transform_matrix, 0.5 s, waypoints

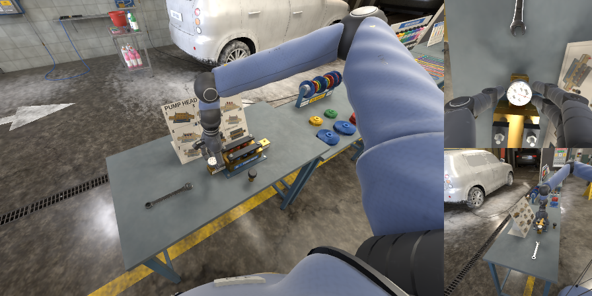R 627 -114 85, 0 0 -100, 95 31 0, 53, tips 0 -38 177, 15 37 178, -15 37 178. Base. Head -15 46. Camera 135 -26 696, 67 -18 -72, -26 -97 0
matrix: -0.307 0.952 0.003 0.627 0.952 0.307 -0.001 -0.114 -0.002 0.003 -1.000 0.085; gripper: 0.053; thumb: 0.000 -0.038 0.177; index: 0.015 0.037 0.178; middle: -0.015 0.037 0.178
base: 0.000 0.000 0.000
head: -0.261 0.805

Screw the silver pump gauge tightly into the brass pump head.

matrix: -0.935 0.356 0.001 0.629 0.356 0.935 0.004 -0.115 0.000 0.004 -1.000 0.086; index: 0.015 0.038 0.178
